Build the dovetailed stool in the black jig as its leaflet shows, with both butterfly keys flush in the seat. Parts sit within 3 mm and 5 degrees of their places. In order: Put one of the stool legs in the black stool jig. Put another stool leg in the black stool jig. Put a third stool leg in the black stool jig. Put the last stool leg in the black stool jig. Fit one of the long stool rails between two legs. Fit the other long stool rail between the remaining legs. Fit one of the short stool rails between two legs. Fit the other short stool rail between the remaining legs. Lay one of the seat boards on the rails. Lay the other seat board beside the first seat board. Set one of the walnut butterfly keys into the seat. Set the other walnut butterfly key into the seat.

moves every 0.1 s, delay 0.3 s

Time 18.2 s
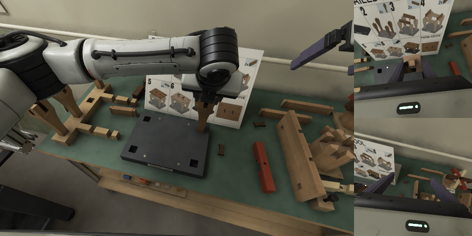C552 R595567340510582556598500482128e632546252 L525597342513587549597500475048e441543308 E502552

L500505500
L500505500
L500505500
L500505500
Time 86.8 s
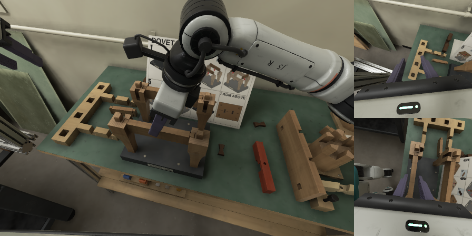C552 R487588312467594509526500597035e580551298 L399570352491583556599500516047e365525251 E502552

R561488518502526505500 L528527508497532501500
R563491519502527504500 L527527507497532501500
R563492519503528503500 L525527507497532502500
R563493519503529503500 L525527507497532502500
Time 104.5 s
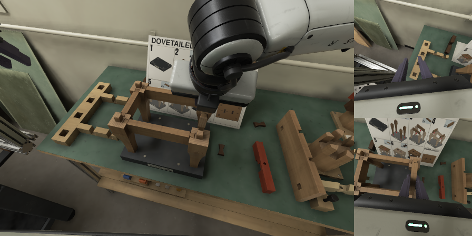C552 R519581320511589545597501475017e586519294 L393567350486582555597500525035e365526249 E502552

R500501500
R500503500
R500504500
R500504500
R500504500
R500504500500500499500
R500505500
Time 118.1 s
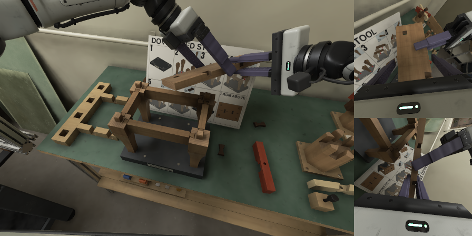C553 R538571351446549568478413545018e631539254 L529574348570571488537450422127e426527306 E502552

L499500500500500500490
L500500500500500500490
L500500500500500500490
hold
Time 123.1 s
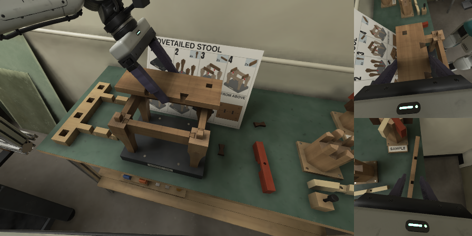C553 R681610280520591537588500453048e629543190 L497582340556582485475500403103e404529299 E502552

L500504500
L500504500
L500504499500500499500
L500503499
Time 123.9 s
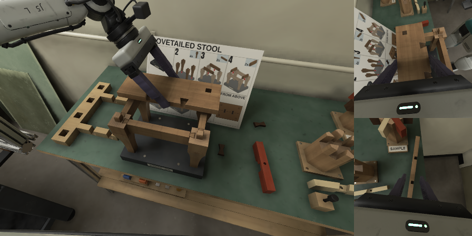C553 R681610280520591537588500453048e629543190 L497587340556581485475500403103e404532299 E502552

L499504500
L500504500500500500518
L500502500
hold
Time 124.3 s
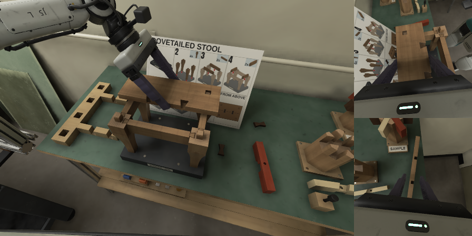C553 R681610280520591537588500453048e629543190 L497589340556581485475500403103e404533299 E502552

hold
hold
hold
hold
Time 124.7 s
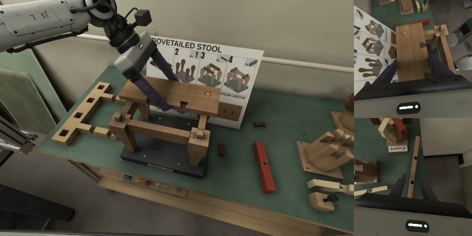C552 R681610280520591537588500453048e629543190 L497590340556581485475500403111e404533299 E502552

hold
R499512500 L500489500
R499523500 L500476500
R500529500 L500462500e501480498
R500530500 L500457500e503477498
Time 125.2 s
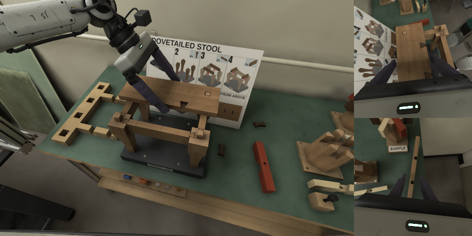C552 R681610280520590538588500453048e629543190 L497590340556581485475500403121e404533299 E502552

R500525500 L501465500
R500517500 L501479500
R500508500 L500491500
R500502500
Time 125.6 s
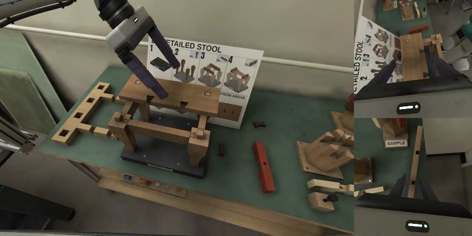C552 R681623280520591537588500453048e630543192 L497574340556581486475501403121e405526299 E502552

hold
R500500500500500500460
R500500500500500500460
R500500500500500500460
R500500500500500500460
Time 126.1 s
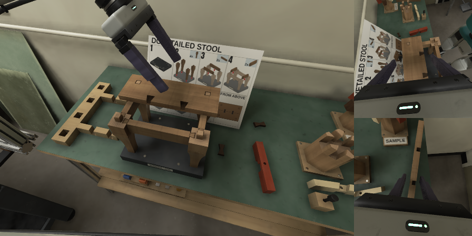C552 R681626280520591537588500453048e630543193 L497570340556581485475500403121e405524299 E502552

hold
hold
hold
hold
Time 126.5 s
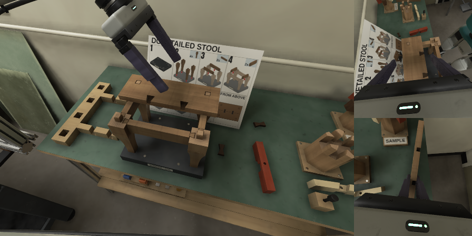C552 R681626280520591537588500453018e630543193 L497570340556581485475500403121e405524299 E502552

R500491500
R500483500e497502494
R500475501
R500469501
R500458501
R499447501e498498495
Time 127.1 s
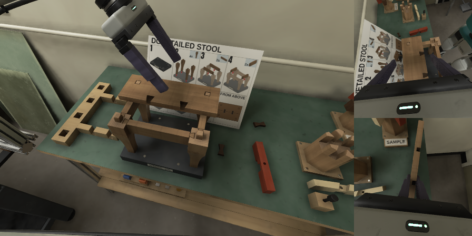C553 R681622280520591537588500453018e630543192 L497571340556581485475500403121e405524299 E502552

R497440501500498500500e499500498
R493439502500494499500
R483445505499487499500
R472453507498480498500
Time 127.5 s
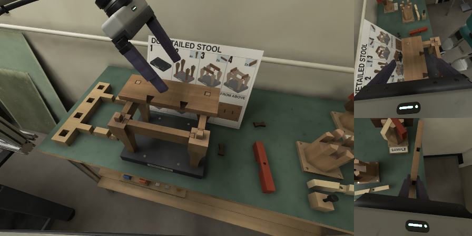C553 R681603280519591537589500453018e629542191 L497570340556581485475500403121e405524299 E502552

R468464508497476497500
R467475508497474497500e504502510
R467482508497474497500e504501509
R467485508498474497500e503501508 L500499500
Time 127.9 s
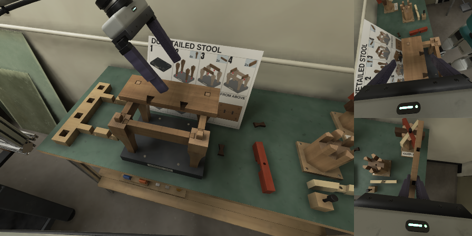C553 R672581282513592537597497475018e630540192 L497571340556581485475500403121e405524299 E502552

R466487508498475497500
R466488508498475496500
R465491508498475496500
R466492508499475496500
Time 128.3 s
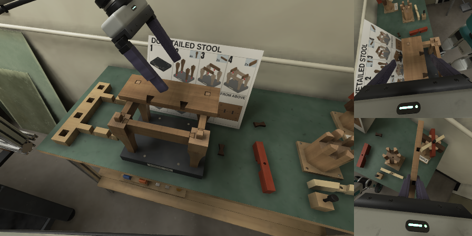C553 R658573285502594535599492514018e632540196 L497570340556581485475500403121e405524299 E502552

R465492508500475496500
R466493507500475496500
R465493507500475496500
R466493507500475496500
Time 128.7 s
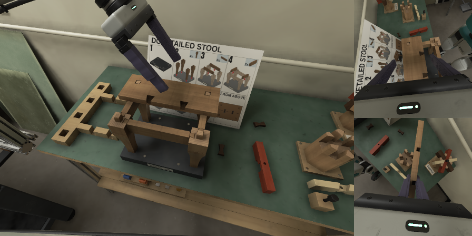C553 R643570289496595532585487550018e633539201 L497570340556581485475500403121e405524299 E502552

R466492508501475496500
R466492508502475496500
R466493508502475497500
R465492508502475497500
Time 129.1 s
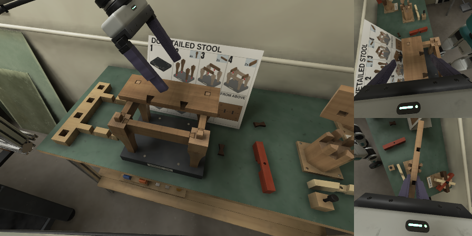C553 R628567292491595529559482579018e635538206 L497570340556581485475500403121e405524299 E502552

R465492508503475497500
R466493507503475497500 L500499499501501500506
R466493507503475497500 L500494495503504502500
R466492508504475497500 L500488491507508504500
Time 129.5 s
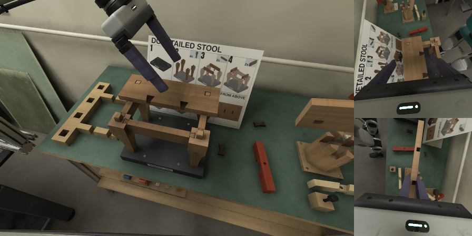C553 R613564296486595526524477594018e636537213 L497570340556581485475500403121e405524299 E502552

R466492508504475498500 L500487487513513507500
R465492507504475499500 L500489485518518508500
R465492507504475499500 L501491485521520508500
R465493508505475499500 L501492485522521506500
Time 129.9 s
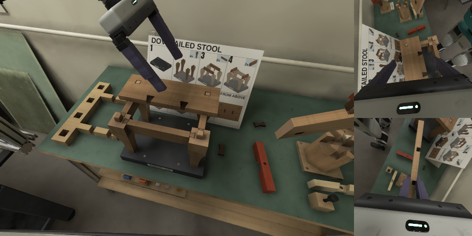C553 R600562299482595525490473596018e637536223 L497568338553584486468504405121e406522298 E502552

R465493508505475500500e496493521 L502492485522521503500
R465492507505475500500 L503491485523521501500
R466491507505475500500 L504490485523521499500e484494488
R466492507505475501500 L505490484522521497500
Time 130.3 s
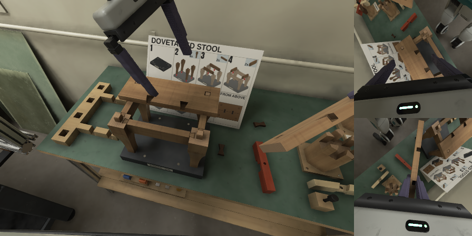C553 R583559303475594522450468581018e636535234 L498563331541591502439529427127e405515296 E502552

R465492507504475502500 L506490484521521495500
R465492507504475502500 L507490484521521492500
R465493507505475502500 L507490483520521490500
R465492506505476502500 L507489482519521488500
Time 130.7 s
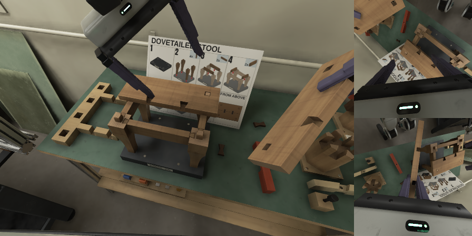C552 R568556306467593517424463553018e634532245 L500559324547586520422551464127e398513291 E502552

R464492506504476503500 L508487481518521486500
R461492507503476504500 L509487480516521485500
R454491509503477504500e474492536 L512488476514520484500
R449491511503481503500 L516490475512519484500e487523489
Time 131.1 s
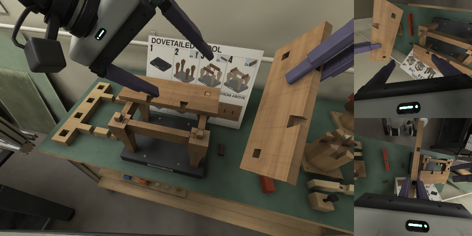C552 R553553309460591509411459519018e628530258 L503554317568569526427568507127e387520285 E502552

R458498509502488502500 L520498484507512489500
R472505506501495501500 L522506496
R488505503 L516507500
R497500500 L506502500500500500500
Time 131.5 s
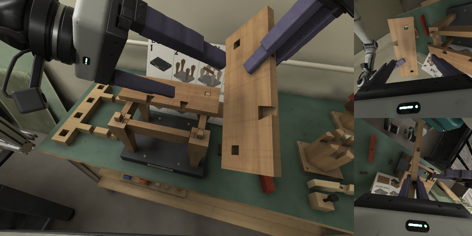C553 R533549314455589499411455488018e618527274 L509549307587547515451578539127e379531278 E502552

R499498499 L500500499
hold
hold
hold
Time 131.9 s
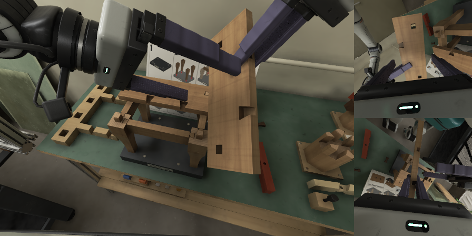C553 R528551315455589499412455486018e613527279 L514551307588545514453578541127e382532282 E502552

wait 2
L508504501
L517508503
R501499500499500501500 L520510503
R500499500 L519510503
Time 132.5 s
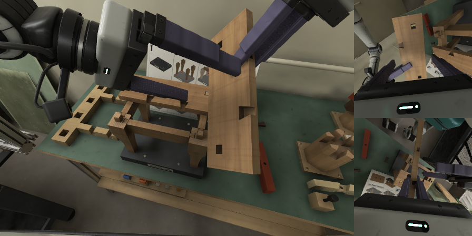C553 R528551315455589499412455486018e613527279 L514552307588545514453578541127e382533282 E502552

L515508502
L512506502e511498509
Le505498504
hold
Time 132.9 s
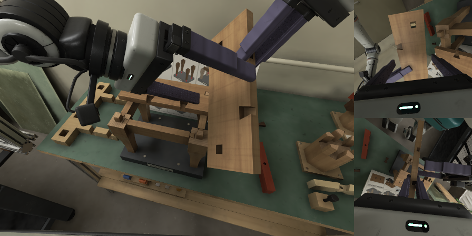C553 R528551315454589498412455486018e613527279 L522555308588545514453578541127e388533288 E502552

hold
L500499500500500500460
L501500500500500500460
L500500500500500500460
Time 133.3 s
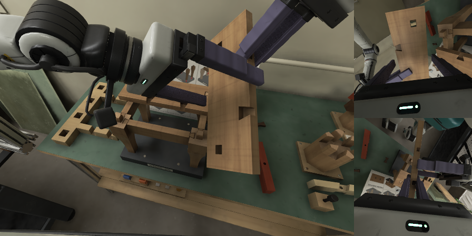C553 R528551315454589498412455486018e613528279 L525557308588545514453578541127e391533291 E502552

hold
L500500499500500500460
L500500500500500500490
L500500500500500500490
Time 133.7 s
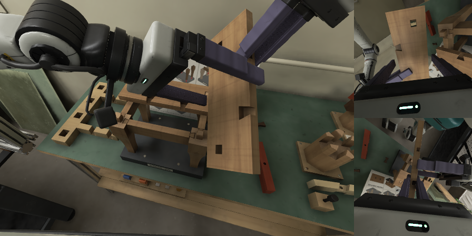C553 R528551315454589498412455486018e613527279 L525557308588545514453578541127e391533291 E502552

L500500500500500500490
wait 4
R500500500500500500522
R501498500
R506489500
R512476501
R521464501499503500500
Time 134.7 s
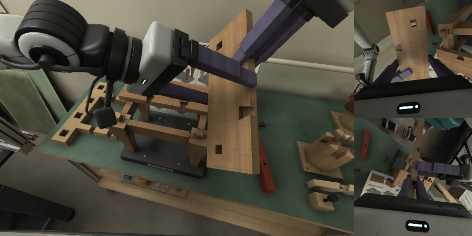C553 R528551315454589498412455486018e613527279 L525557308588545514453578541103e391533291 E502552

R527458503498508499500 L499497501
R528470505497517497500 L495495508500495502500
R526488508495525496500 L490494516499490506500
R524499509493529496500 L486498520497484510500
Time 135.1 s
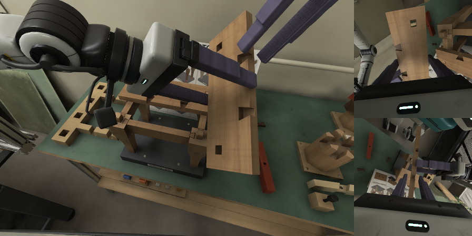C553 R533542315454589499412454488040e613524278 L525558308588546514453578540103e391533291 E502552

R521504508493530497500 L483503523495478513500
R518508508493530498500e509496487 L482506524493474514500e520469507
R517509507493530499500 L481507523492473514500e525467507
R517510507493530500500 L480508521490474514500
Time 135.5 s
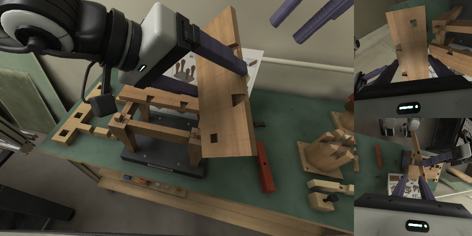C552 R544534318459591507411459521040e616519274 L521556314580554525441574531103e392527291 E502552

R517510507493530500500 L478509517489474513500
R517511507493530501500 L475510512488474511500
R516510507493530502500 L474510505487474509500
R515510507494530503500 L474510497485474508500
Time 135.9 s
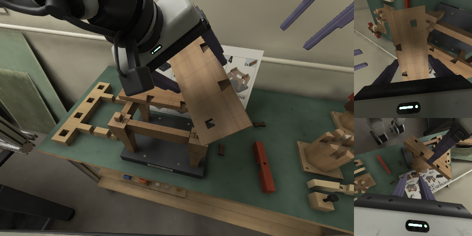C552 R553538322466593515434465567040e619518269 L512560325548576544419558488103e403514294 E502552

R516511507494530504500 L475510490485474507500
R516511507494530505500 L478509485484474506500
R516510507495530505500 L480510482484474504500e510494501
R515510507496530505500 L482513482483474502500e504499501
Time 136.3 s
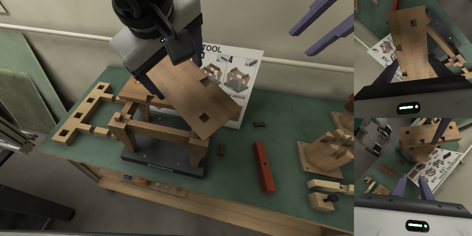C553 R560543325471593520472472592040e622520265 L500565326518590539426539446103e412507296 E502552

R516510507497530506500 L485515483484475500500
R516510508498530507500 L489519486485478499500
R516509508498530507500 L493521489488482498500
R516509508499530507500e507502486 L496520493493489499500
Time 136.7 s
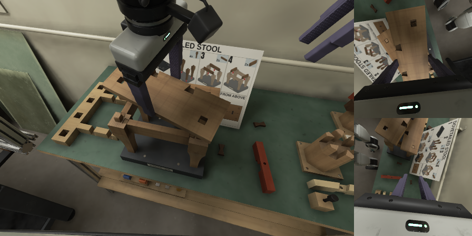C552 R567547328473593526518478596040e626522261 L492570319501598519453517414103e416505296 E502552

R516510507500530507500 L498516497498496500500
R517509507501530507500 L500509499
R517510508501530507500
R517510508502530507500
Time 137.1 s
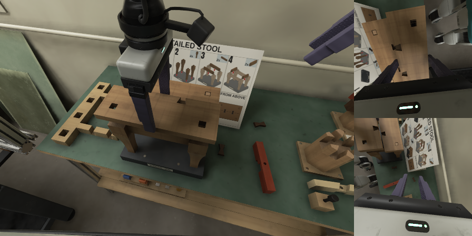C553 R574552331478591535561485578040e629524255 L489580315500600504474504403103e415510298 E502552

R517510508503530507500
R518509508504531506500 L500499500
R519510508505531505500
R519512508505529505500
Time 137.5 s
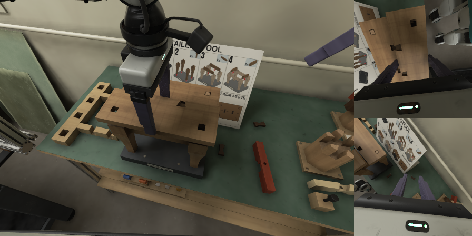C553 R582556335487588546590491543040e632527250 L489581315500600505474504404103e415511299 E502552

R520514508505527505500
R519517507504521503500
R515518505503513501500
R508512503
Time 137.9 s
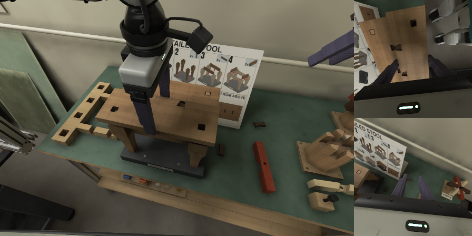C553 R590561338502584555600498499040e633529247 L489581315500600505474505404103e415511299 E502552

R503504501
R501500499500500500500
R500500499
hold
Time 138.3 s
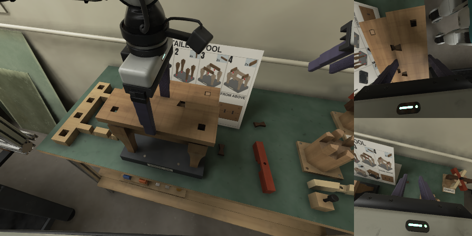C553 R595567340510582557598500483040e634532246 L489581315500600505474505404103e415511299 E502552

L500501500499499500500
L500503500
L500504500
L500504499
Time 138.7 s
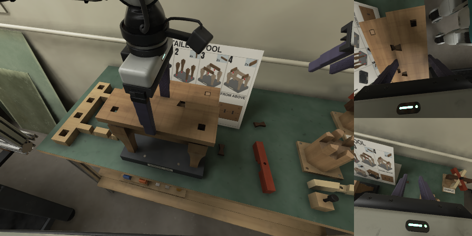C553 R595567340510582557598500482040e634532245 L489581315500600505474504404103e415511299 E502552

L500504499
L500504500
L500504500
L500503500
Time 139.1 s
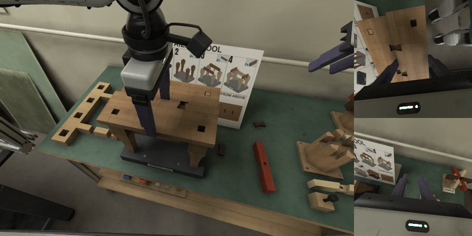C553 R595567340510582557598500483040e634532245 L489583315500600504475504403103e415512299 E502552

L500503500
L500503500
L500502499
hold
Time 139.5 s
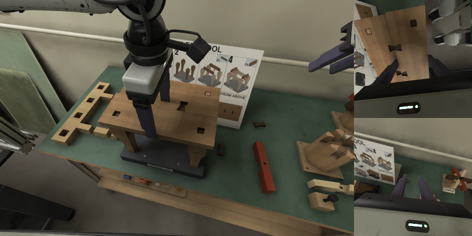C553 R595567340510582557598500483040e634532245 L489585315500600504475504403103e415513300 E502552

hold
L500500500500500500518
hold
hold
hold
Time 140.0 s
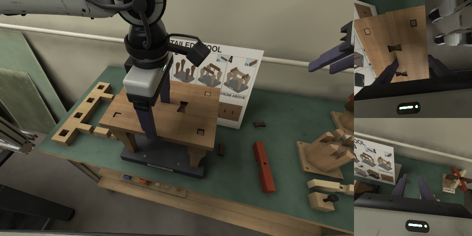C553 R595567340510582557598500483040e634532245 L489587315500600504475504403103e415514300 E502552

hold
hold
R491505497500498500528 L500488500
R480512494500494500500 L498476500500499499500
R470524491500484500500 L488465503500494498500
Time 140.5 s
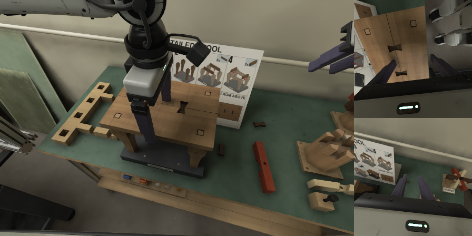C552 R595567340510582557598500483040e634532245 L489587315500600504475504403121e415514300 E502552

R464536489500474500500 L476462507499487496500e476486484
R462541488500469500500 L467472511499479494500e465493480
R462541488500468501500 L462486513499473492500e459502477
R462541488500468501500 L460495513499472492500
